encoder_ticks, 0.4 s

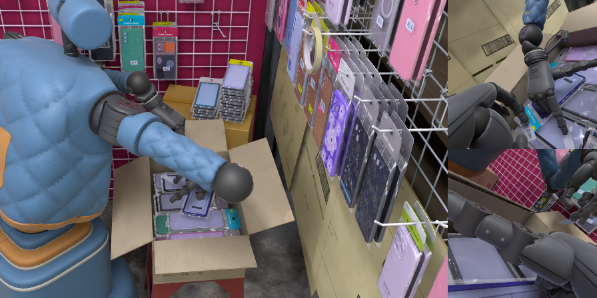R joints 90 82 -113 121 -43 28 83, 396 -249 554, 3 28 -96, 10 95 28, 45, tips 125 10 37, 29 102 124, 6 41 65, -13 37 59. L joints 75 3 -75 119 37 -82 35, 417 -147 676, 2 -7 -100, -43 90 -7, 7, tips 17 -34 107, 26 -72 122, 6 -44 73, -13 -41 65. Torso joints 93. Camera -500 -1155 1684, 61 52 -60, 68 -73 6
3073,2977,760,3424,1554,2365,2996,45,125,10,37,29,102,124,6,41,65,-13,37,59,2899,2088,1195,3400,2467,1113,2446,7,17,-34,107,26,-72,122,6,-44,73,-13,-41,65,93

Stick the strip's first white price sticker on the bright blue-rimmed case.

3074,2969,751,3443,1524,2340,3026,46,125,10,37,28,103,124,6,41,65,-13,37,59,2899,2088,1195,3400,2467,1113,2446,7,17,-34,107,26,-72,122,6,-44,72,-13,-41,64,93
